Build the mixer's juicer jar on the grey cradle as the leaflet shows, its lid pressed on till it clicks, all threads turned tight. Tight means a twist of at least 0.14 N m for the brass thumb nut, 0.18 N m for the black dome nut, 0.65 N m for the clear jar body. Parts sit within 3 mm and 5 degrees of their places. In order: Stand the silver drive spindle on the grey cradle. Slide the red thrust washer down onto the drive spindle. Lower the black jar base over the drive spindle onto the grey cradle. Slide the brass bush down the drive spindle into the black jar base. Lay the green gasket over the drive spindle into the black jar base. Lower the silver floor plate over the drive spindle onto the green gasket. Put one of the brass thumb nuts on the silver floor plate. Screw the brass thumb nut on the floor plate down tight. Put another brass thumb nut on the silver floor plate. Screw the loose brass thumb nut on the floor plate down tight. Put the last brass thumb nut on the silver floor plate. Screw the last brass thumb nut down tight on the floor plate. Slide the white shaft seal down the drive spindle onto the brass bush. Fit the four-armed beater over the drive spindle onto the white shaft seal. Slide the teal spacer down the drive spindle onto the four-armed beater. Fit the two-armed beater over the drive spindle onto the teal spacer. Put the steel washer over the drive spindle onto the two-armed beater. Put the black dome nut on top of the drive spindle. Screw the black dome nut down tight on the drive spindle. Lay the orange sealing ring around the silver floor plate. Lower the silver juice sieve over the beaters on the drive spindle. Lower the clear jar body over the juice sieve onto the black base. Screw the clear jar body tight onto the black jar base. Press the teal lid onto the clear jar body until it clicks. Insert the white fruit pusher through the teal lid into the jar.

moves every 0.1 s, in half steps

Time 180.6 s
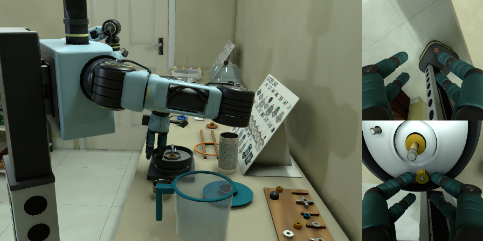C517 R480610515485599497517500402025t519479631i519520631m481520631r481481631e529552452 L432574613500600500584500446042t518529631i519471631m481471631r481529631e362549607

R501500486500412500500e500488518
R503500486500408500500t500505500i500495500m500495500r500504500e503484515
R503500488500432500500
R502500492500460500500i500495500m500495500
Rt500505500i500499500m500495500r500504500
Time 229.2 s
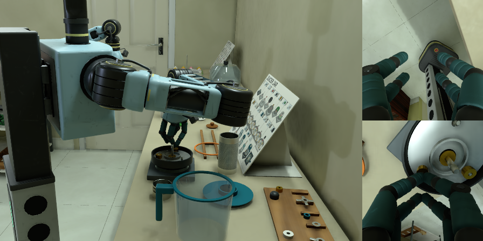C517 R493606532488599509441500420000t519496631i519507631m481504631r481493631e529553456 L432574613500600500584500446042t518529631i519471631m481471631r481529631e362549606

R490500479500348500500r500504498
R493506484500390500500t500502499i500496498m500496498
R496512491500446500500i500496498r500504498
R500512500500524500500
R504508509500590500500t500502499e503500488
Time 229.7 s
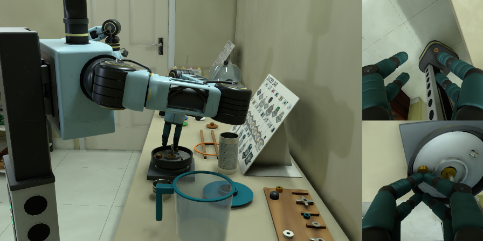C517 R492607530486599502483500401000t518495630i519508630m481505631r481492631e528553458 L432574613500600500584500446042t518529631i519471631m481471631r481529631e362549606

R508508512500634500500t500506497i500490496m500490495r500510495e501504486
R512508513502654500500t500510495i500485493m500484491r500516492
R516506512502660500500i500485493r500516492
R519506508502662502500i500485493
R520506504502662502500t501510496r500516492
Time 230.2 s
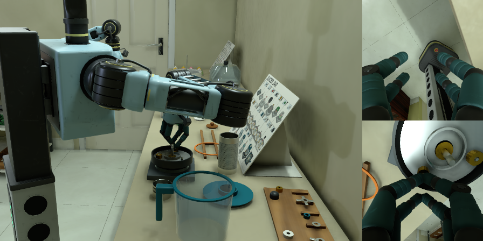C517 R496608533496599513406500465000t518496630i519506630m481504630r481493630e529553456 L432574613500600500584500446042t518529631i519471631m481471631r481529631e362549607

R518506500502662502500m500484492
R520506494502662500500t501511496i500485493
R517506489502654500500r500517492
R511500488502614500500t501511495
R502494490502562500500r500516493
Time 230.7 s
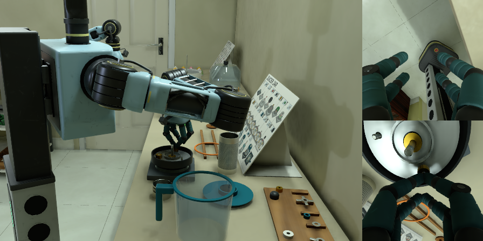C517 R500607533509599511419500559000t518496630i519507630m481504631r481494631e528556457 L432574613500600500584500446042t518529631i519471631m481471631r481529631e362549607

R497492497502506500500t501504497i500491495m500491494r500509495e502492500
R496492501502466500500t501493500i500503499m500505499r500496499
R493496503500442500500t500485500i500512500m500514500r500488500
R491498502500436500500t500486501i500513501m500515501r500487501
R494498501500452500500
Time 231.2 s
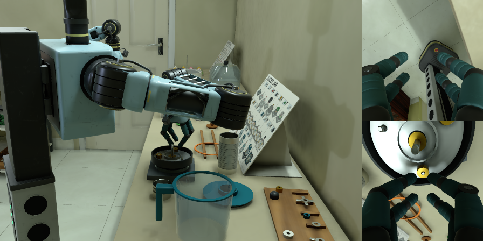C517 R499607533506599513409500540015t518484631i519515630m481514631r481485631e528555457 L432574613500600500584500446042t518529631i519471631m481471631r481529631e362549607

hold
Rm500502500
R498500498t500499500
hold
hold
R496500499502476500500
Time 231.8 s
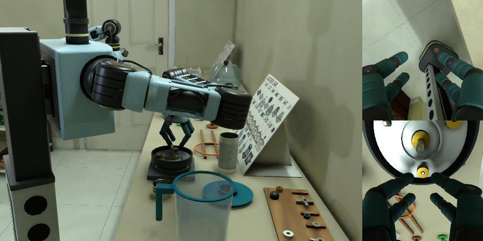C517 R498606533504599514404500530024t518480631i519520631m481520631r481480631e528555456 L432574613500600500584500446042t518529631i519471631m481471631r481529631e362549607

R492500498502454500500
R490500498500436500500
R490498498500434500500
R492498498500452500500
hold
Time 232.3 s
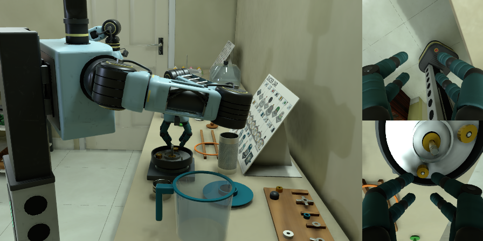C517 R497606534499599515400500494024t518480631i519520631m481520631r481480631e528554456 L432574613500600500584500446042t518529631i519471631m481471631r481529631e362549607

hold
hold
hold
hold
R499512496
R499520496
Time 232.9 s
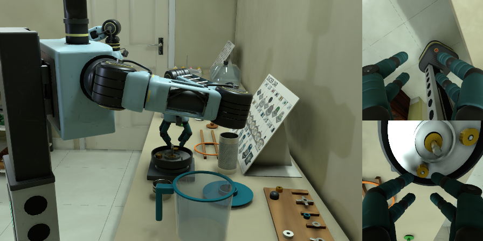C517 R496607534498599515401500490024t518480631i519520631m481520631r481480631e528554456 L432574613500600500584500446042t518529631i519471631m481471631r481529631e362549607

R499522496
R498516498t500505500i500495500m500495500r500505500
hold
R500504498t500505500m500495500r500505500
Rt500501500i500495500m500495500r500505500
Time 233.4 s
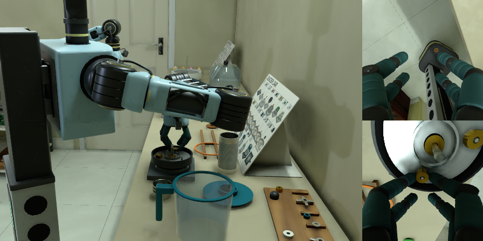C517 R496610534498599515401500490016t518484631i519516631m481516631r481484631e528556455 L432574613500600500584500446042t518529631i519471631m481471631r481529631e362549607

Ri500501500m500495500r500505500
R498500498m500495500r500505500
Rm500495500r500505500
Rm500495500r500505500
Ri500499500m500495500r500505500
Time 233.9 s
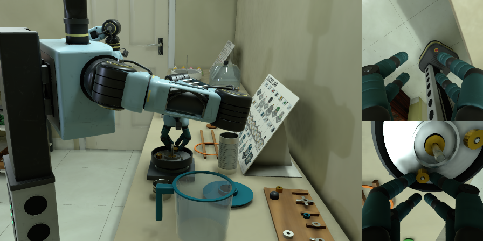C517 R496610534498599515401500490017t518484631i519517631m481509631r481491631e528556455 L432574613500600500584500446042t518529631i519471631m481471631r481529631e362549607

Rt500504499i500494499m500495498r500505498
Rt500512495i500483493m500485492r500515492
Rt500519491i500474486m500476484r500524484
R500500498500502500500t500520490i500472484m500474482r500526482
R501498496500516498500i500472485
R503498497500532498500
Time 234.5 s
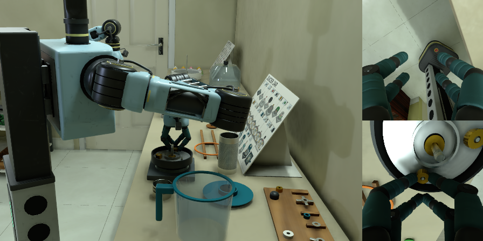C517 R496610534499599515400500492012t518486630i519515630m481505630r481495630e528556455 L432574613500600500584500446042t518529631i519471631m481471631r481529631e362549607

R505498495500548500500
R507498495500558500500
R507498495500562500500
R507498495500562500500e498502508
R506498493500560500500
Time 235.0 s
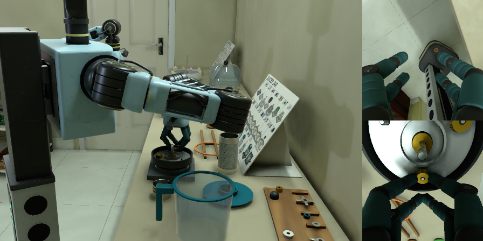C517 R498610533504599514404500529012t518486630i519514630m481505630r481495630e528557456 L432574613500600500584500446042t518529631i519471631m481471631r481529631e362549606

R506498493500556500500
R503500495500550500500
R503500495500540498500
R501498496500526498500
R499498496
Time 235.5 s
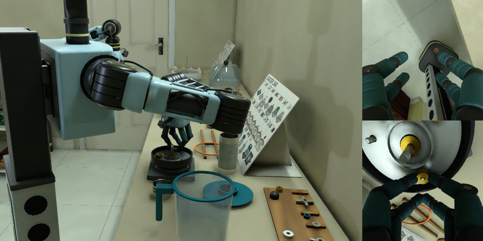C517 R499610533509599512418500558012t517486630i519514630m481505630r481495630e527558457 L432574613500600500584500446042t518529631i519471631m481471631r481529631e362549606

R499498496500506500500
hold
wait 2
Rt501514494i499478489m500480488r500520488
Rt500505498i500492497m500493497r500507497
Rt500499500i500501500m500501500r500499500
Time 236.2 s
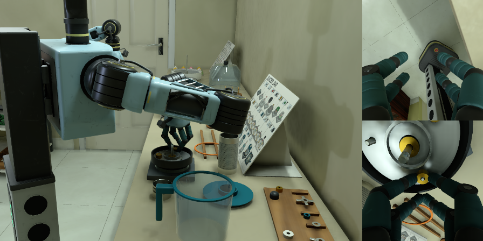C517 R499610533509599512420500560013t517486630i519515630m481505630r481495630e527558457 L432574613500600500584500446042t518529631i519471631m481471631r481529631e362549606

Rt500497500i500503500m500503500r500497500
Rt500496500i500505500m500505500r500495500
Rt501493500i500507500m500512500r500488500
Ri500504500
Rt501499501i500501501m500509501r500491501
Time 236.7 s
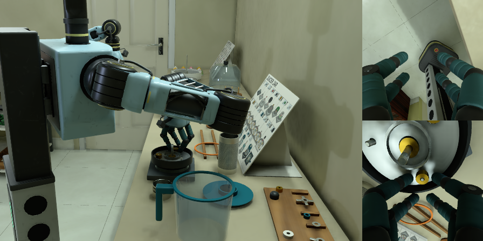C517 R499610532509599512420500560027t518478631i519521631m481515630r481485630e527558457 L432574613500600500584500446042t518529631i519471631m481471631r481529631e362549606

hold
Ri500499500
hold
Rm500501500r500499500
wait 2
R495500503500460500500t500501500
R491500506500418500500
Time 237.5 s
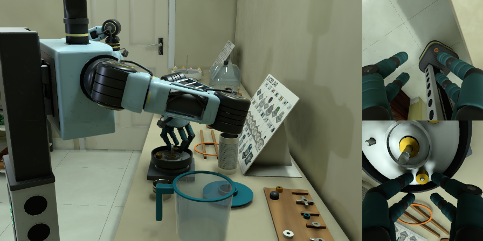C517 R499610533509599512417500556024t518480631i519520631m481520631r481480631e527558457 L432574613500600500584500446042t518529631i519471631m481471631r481529631e362549607

R487500505500386500500
R485500503502382500500t500506500i500496500m500495500r500505500
R488500499502412500500
R492500498502450500500t500506500i500496500m500495500r500505500
Rt500500499i500498500m500495500r500505500
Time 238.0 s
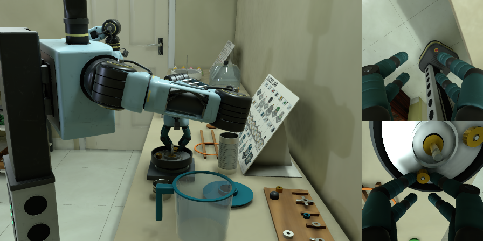C517 R497610534499599515400500494017t518485632i519518631m481516631r481484631e528556455 L432574613500600500584500446042t518529631i519471631m481471631r481529631e362549607

Ri500501500m500495500r500505500
Rm500495500r500505500
R500500498500500500500m500495500r500505500
Rm500495500r500505500
Rt500499500m500495500r500505500
